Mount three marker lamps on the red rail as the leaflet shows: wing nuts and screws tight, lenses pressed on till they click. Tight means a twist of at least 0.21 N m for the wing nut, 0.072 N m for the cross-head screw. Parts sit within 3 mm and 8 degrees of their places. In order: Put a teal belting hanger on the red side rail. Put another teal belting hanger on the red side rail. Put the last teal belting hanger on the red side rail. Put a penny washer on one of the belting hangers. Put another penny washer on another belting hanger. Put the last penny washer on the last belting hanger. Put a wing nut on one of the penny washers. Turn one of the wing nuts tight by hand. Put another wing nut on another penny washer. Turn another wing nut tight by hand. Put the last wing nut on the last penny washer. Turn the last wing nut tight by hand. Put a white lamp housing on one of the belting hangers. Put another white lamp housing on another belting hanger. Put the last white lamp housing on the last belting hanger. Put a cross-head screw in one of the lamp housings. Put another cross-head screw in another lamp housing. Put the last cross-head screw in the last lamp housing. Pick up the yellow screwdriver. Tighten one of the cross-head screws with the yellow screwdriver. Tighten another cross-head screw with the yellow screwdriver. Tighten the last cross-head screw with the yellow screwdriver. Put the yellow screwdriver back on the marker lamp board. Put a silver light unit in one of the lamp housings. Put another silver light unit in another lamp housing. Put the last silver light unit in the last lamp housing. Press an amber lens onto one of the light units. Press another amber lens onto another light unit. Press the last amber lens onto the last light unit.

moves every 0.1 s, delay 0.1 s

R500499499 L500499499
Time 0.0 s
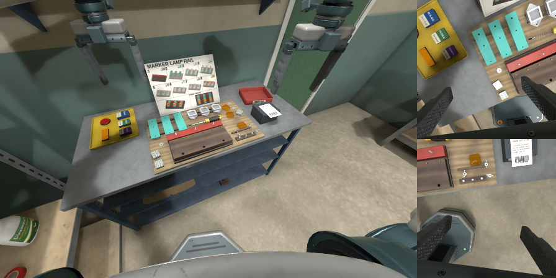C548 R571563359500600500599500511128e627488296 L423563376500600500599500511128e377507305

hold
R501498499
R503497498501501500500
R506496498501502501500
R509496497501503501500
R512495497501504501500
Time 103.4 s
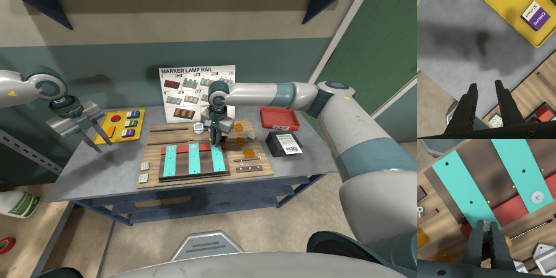C548 R508631356500600500430500571012e592562344 L395611337500600500553500585033e343530271

R502499499500568500500
R502499499500568500500
R502499499500567500500e498505500
R502499499500567500500
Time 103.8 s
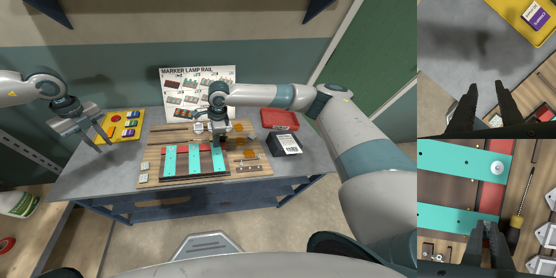C548 R508631356500600500508500600012e592564344 L395611337500600500553500585033e343530271

R502499499500567500500
R502499499500567501500
R502499499500562501528e500506499
R502499499500525500500
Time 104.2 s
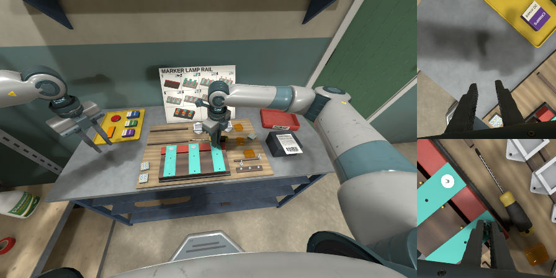C548 R508631356500600501573500568012e592566344 L395611337500600500553500585033e343530271

R501499499500479500500
R500500499500447500500
R500500499500435500500
R501499499500433500500
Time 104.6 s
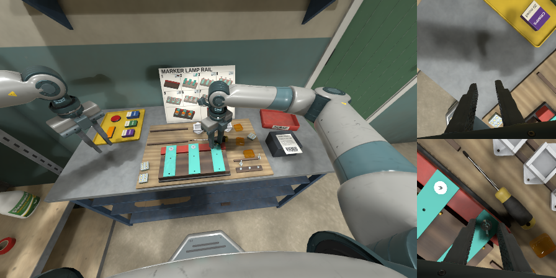C548 R508631356500600500571500571040e592566344 L395611337500600500553500585033e343531272

R501499499500433500500e500493501
R501499499500433500500
R501499499500433500500
R501499500500433500500
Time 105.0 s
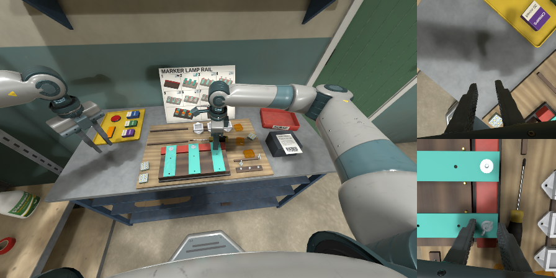C548 R508631356500600500483500598040e592563344 L395611337500600500553500585033e343530272

R501499500501433500500e499493501
R501499499501433500500
R501499499501433500500
R501499499500433500500
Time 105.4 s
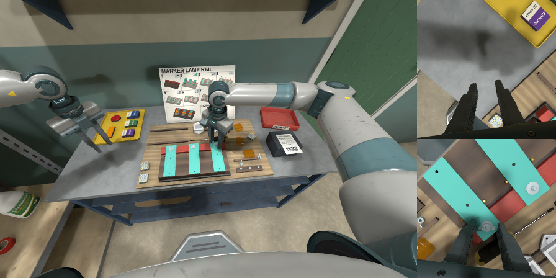C548 R508631356500600500414500552040e592561344 L395611337500600500553500585033e343530271

R501499499500433500500
R501499499500440500500
R500499499500461500500
hold
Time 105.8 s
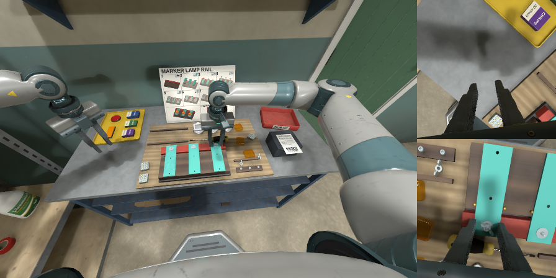C548 R508631356500600500403500475040e592560344 L395611337500600500553500585033e343530271

hold
hold
R501499499500523500469e501500500
R501499499500547500500
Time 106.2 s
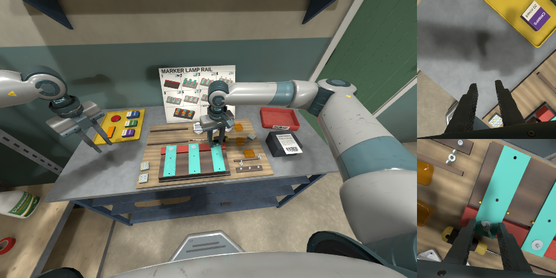C548 R508631356500600500406500467040e592560344 L395611337500600500553500585033e343530271

R501499499500562500500
R501499499500566500500e499504500
R501499499500567500500
R501499499500567500500
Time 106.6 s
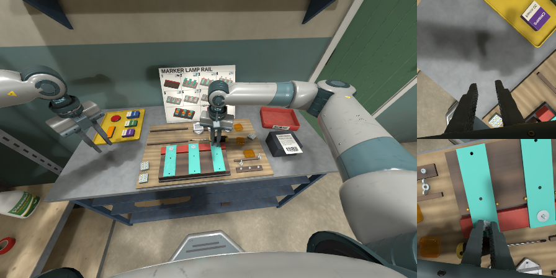C548 R508631356500600500410500543012e592561344 L395611337500600500553500585033e343530271

R501499499500567500500
R501499499500566500500
R501499499500566500500e499503500
R501499499500567500500
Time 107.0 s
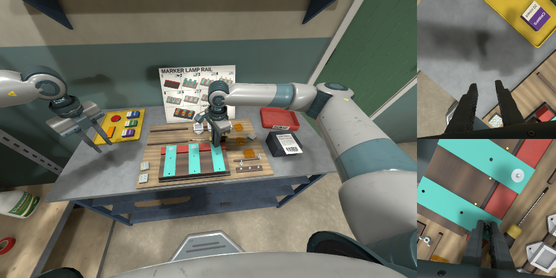C548 R508631356500600500463500593012e592563344 L395611337500600500553500585033e343530271

R502499499500567500500
R502499499500567500500
R502499499500566500500
R501499499500566500500
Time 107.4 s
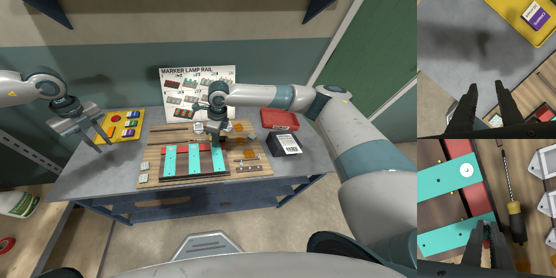C548 R508631356500600500545500589012e592565344 L395611337500600500553500585033e343530271

R501500499500567500500e498505500
R501500499500567500500
R501500499500567500500
R501500499500567500500
